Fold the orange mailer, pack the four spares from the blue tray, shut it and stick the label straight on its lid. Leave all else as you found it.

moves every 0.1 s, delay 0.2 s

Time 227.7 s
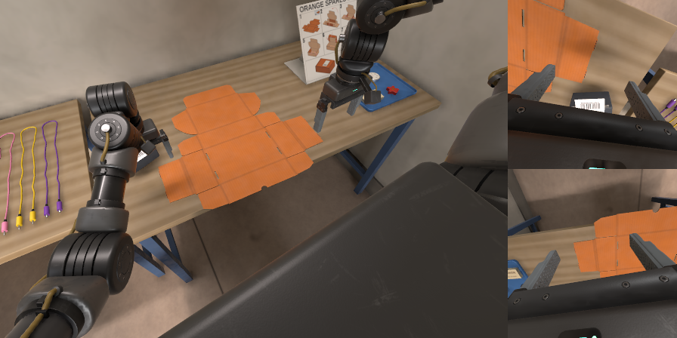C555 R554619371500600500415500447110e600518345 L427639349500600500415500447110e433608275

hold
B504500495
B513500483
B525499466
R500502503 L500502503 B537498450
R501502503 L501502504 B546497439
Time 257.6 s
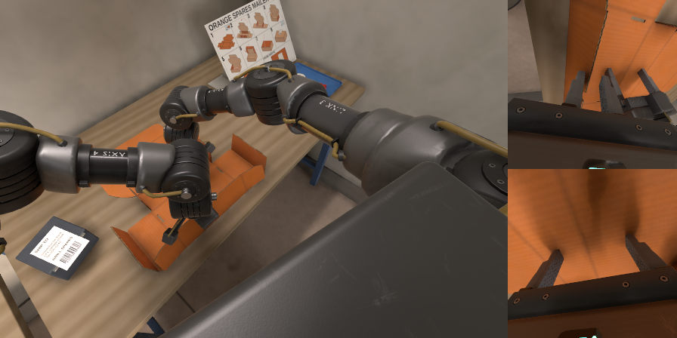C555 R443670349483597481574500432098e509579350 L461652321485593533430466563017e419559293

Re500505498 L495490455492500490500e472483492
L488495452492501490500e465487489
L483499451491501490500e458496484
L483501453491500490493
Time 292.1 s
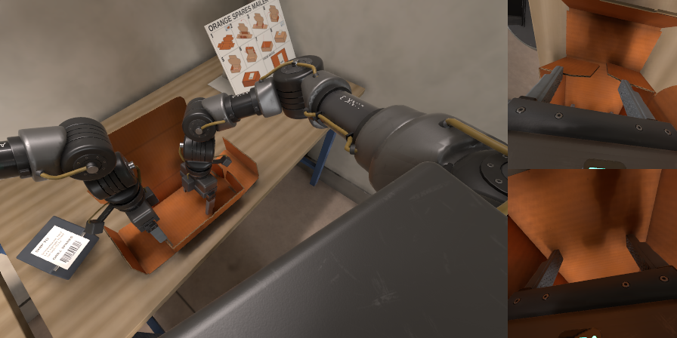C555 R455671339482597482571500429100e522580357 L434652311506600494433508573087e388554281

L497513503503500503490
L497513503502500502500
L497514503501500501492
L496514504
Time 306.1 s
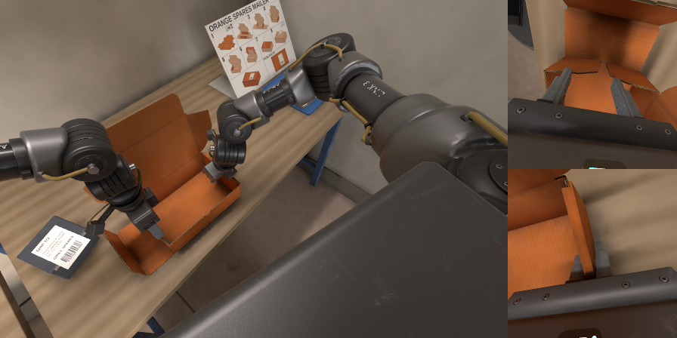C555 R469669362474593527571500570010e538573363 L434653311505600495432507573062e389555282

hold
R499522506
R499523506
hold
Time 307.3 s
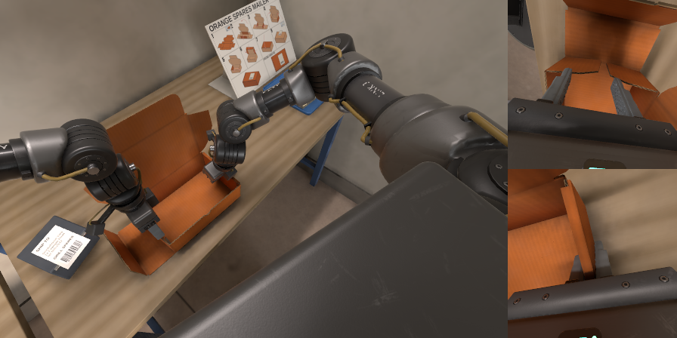C555 R469669362474593527572500570010e538573363 L434653311505600495432507573062e389555282

R499509506 L497486502500507501500
R498508506 L492484499502517503500
R498507506 L488489493504527506500
L485492490505533507500e496479497
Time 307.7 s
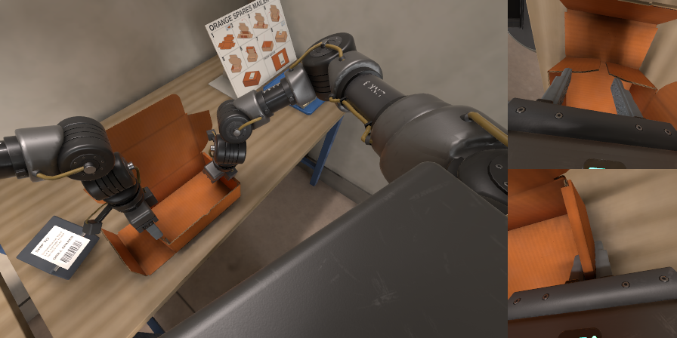C555 R470669361474593526571500570010e539572362 L434650310505600495435507576062e389552280

L483494491505535507497
R499508505504499504500 L484495492505534506500
L485495492505534506500
L485494492505534507500
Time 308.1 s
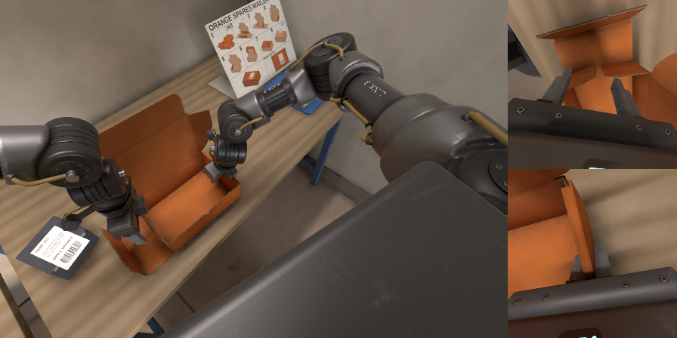C555 R470669361473593527571500570009e539572362 L428646306495600502473497596062e387544279

L486494492505533507500
L487494492505534507500e488489489
L487495493505533506500e485490486
L487500493505533506500
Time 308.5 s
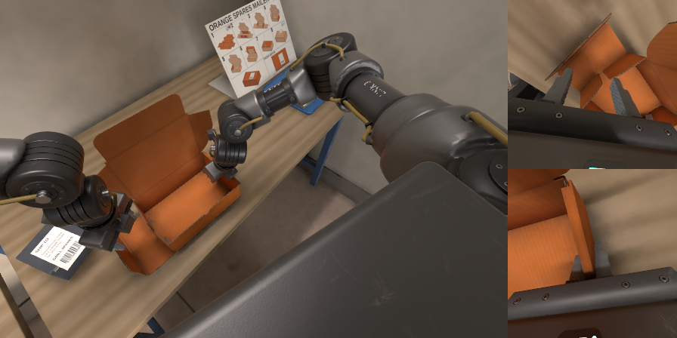C555 R470669361474593527571500570009e539572362 L422643302489599514522489597059e383540275

L488507493505530506500
L493523496503519504500
L499537501
L504544505500501500500
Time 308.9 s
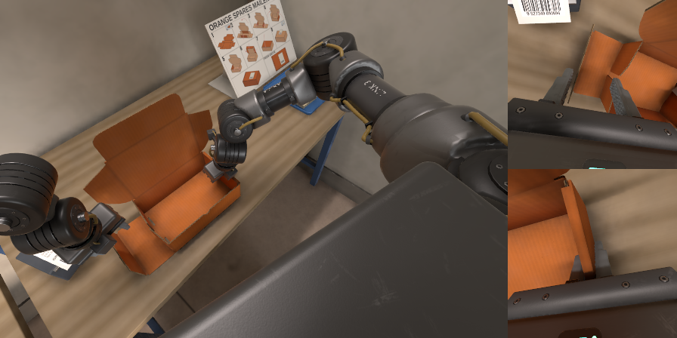C555 R470669361474593526572500570009e539572362 L417643298490596526563486576059e376539269

L505541507e501545500
L504534506e499539497
L502524504
L501513503500500500500
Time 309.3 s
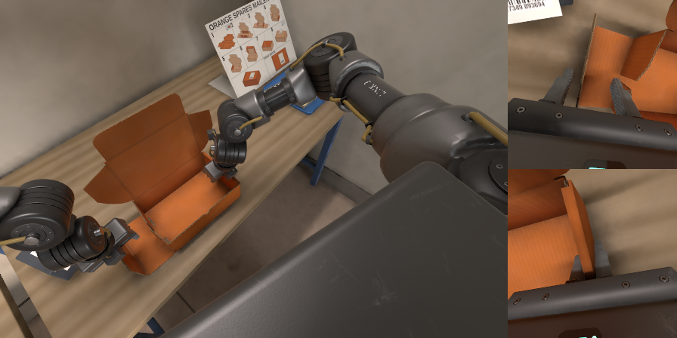C555 R470669361474593526572500570009e539572362 L417658299490596528569486571059e375555269

hold
hold
hold
hold
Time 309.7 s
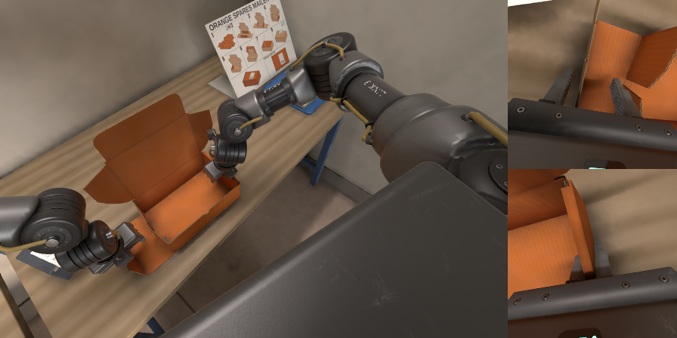C555 R470669361474593526572500570009e539572362 L418665300490596528569486571059e375562269

hold
L501500501
L502500501
hold
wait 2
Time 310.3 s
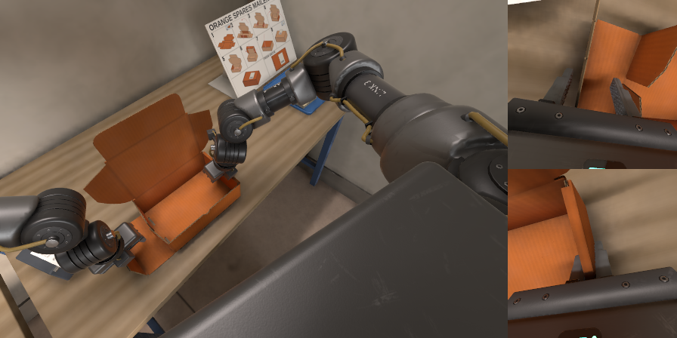C555 R470669361474593526572500570009e539572362 L418664299490596528569486572059e376561269

R498508504 L500508504
L501514507
L502515506499501501500
L502512504
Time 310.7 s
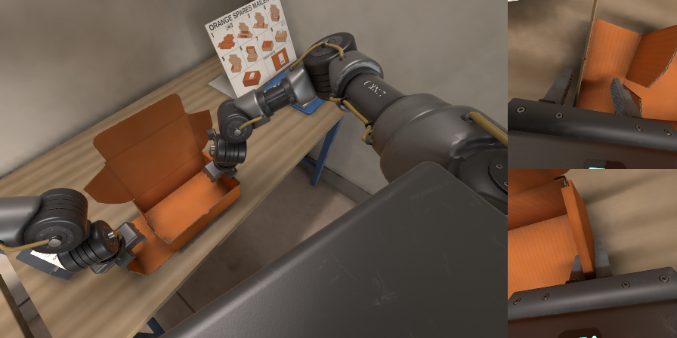C555 R470669361474593526572500570009e539572362 L419666300490596528569486571059e376562269

L503509504498500501500
L503507504498500501500
L504504506
L505504507500500501497
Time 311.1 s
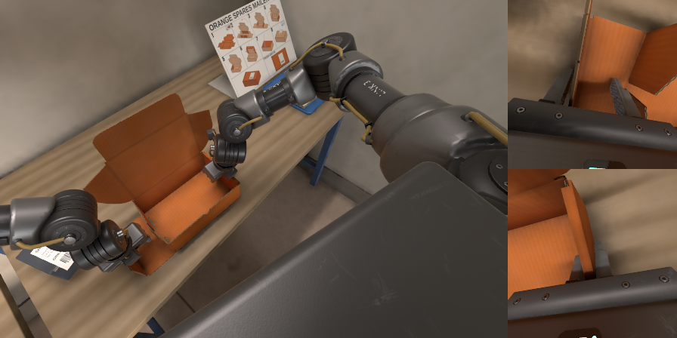C555 R470669361474593526571500570009e539572362 L420670302489596526569489571059e378566270

L506503508
L505502506
L505498507503499498500
L505492506504500496500
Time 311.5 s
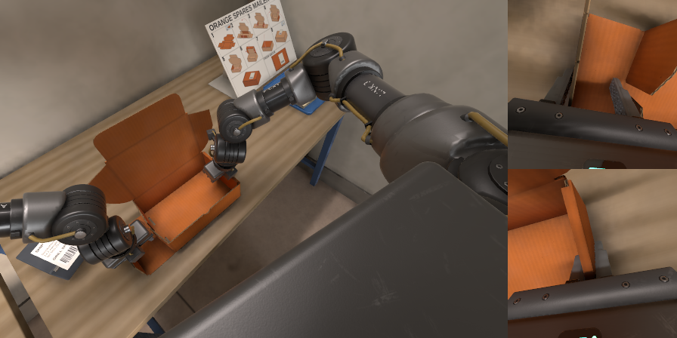C555 R470669362474593527571500570009e539572362 L421670303488596524570491571058e381566273

L506483507506500494500
L508475509508500492510
L512470513510500491500e481484486
L514469516511500490515e482485485
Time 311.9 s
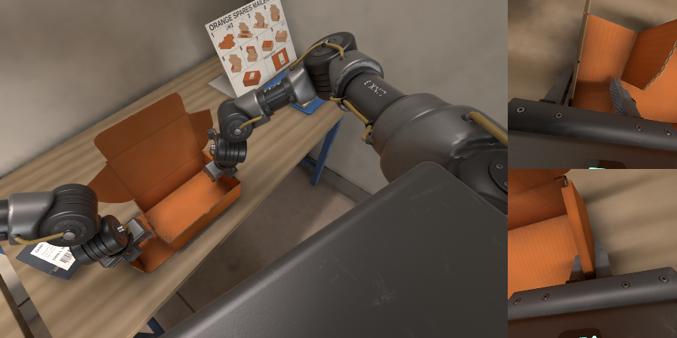C555 R470669362474593527571500570009e539572362 L421666303492596528569485571059e379564271

L518470520511500490500
L518474521509500491500
L513485515505500494497
L505499507503500497489
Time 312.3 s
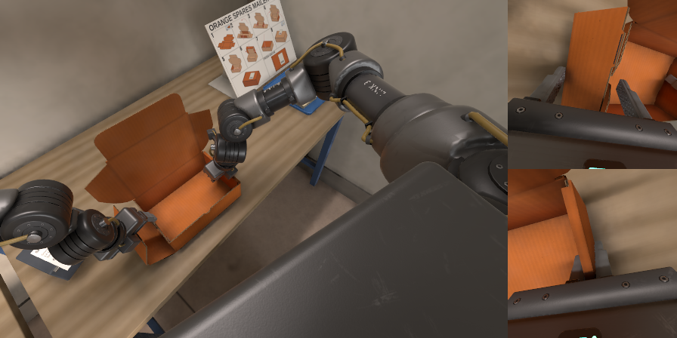C555 R470669362474593527571500570009e539572362 L426654309503591541566468568081e373559266

L495512496
L489520490501500498491
L488524489
L490524491501500498497
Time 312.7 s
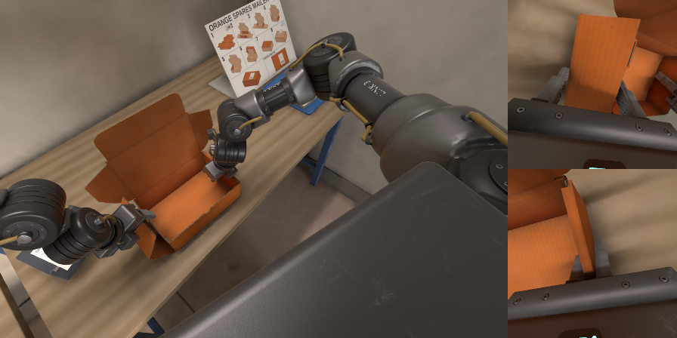C555 R470669362474593527571500570009e538572362 L426653308504590543565465567064e371558265

L490518491502500498500
L490511490
L491505492
hold
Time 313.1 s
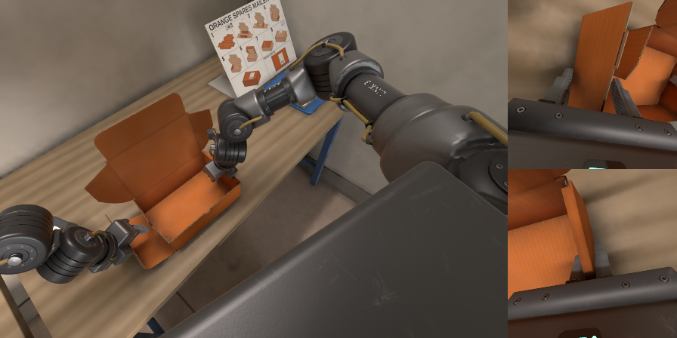C555 R470669361474593527571500570009e539572362 L421660303506590544565463567059e365565256

hold
hold
hold
L503504503503499497500e496506493
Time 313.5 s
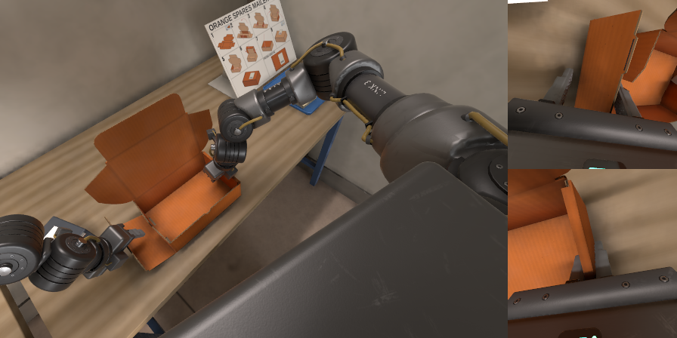C555 R470669361474593526571500571009e539572362 L420661302506590544565463566059e362567251

L506506505506499494500
L507505506505499495500
L506500508502500498505
L507496509498500501500
